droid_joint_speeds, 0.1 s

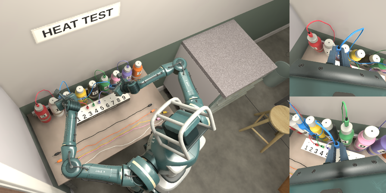R joints 97 32 -104 109 47 -61 77, 558 -62 220, 69 18 -70, 25 -97 0, 13. L joints 98 44 -95 87 64 -56 45, 667 225 290, 71 -7 -70, -11 -99 -2, 13. Torso joints 402. Base. Camera 47 435 1545, 21 -41 -89, -71 -69 15

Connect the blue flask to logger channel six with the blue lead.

[-0.54, -0.38, -0.22, 0.01, -0.87, -0.25, 0.69, 1.00, -0.12, -0.14, -0.13, 0.14, -0.42, 0.09, 0.51, 1.00, 0.007, 0.000, 0.000, 0.00]
